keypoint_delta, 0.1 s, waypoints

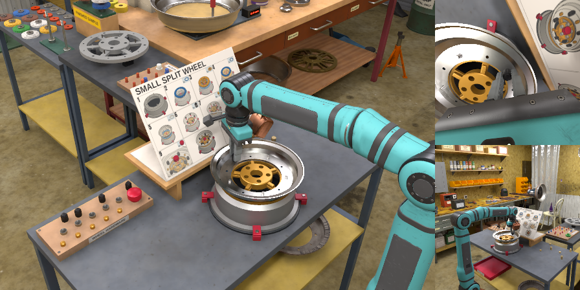R 67 878 1117, 0 100 0, -41 0 91, 18. Base. Camera 986, 1 60 80, 100 -2 0

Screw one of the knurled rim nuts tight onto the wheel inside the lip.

R499500500478499504522499495 B500500500
